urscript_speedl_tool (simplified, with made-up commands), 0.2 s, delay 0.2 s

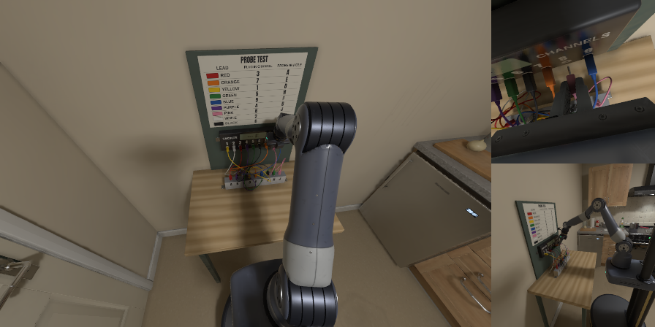R 146 542 663, -7 90 43, 99 0 15, 12. Base. Head -8 45. Camera 1609, 0 71 71, 100 0 0

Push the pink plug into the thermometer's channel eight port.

speedl(in_tool([0.036, 0.000, 0.016, 0.00, 0.00, 0.00]), a=5)
rq_move(255)
set_base([0.000, 0.000, 0.00])
set_head([0.00, 0.00])
